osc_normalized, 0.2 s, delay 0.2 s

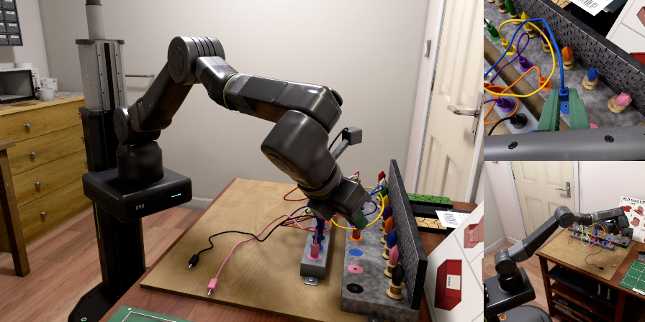R 821 21 106, 14 68 -72, 98 -19 2, 11. Camera 1119 -547 407, -69 66 -30, 69 73 0

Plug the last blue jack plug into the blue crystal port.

[0.000, 0.002, -0.030, 0.000, 0.000, 0.000, 1.00]
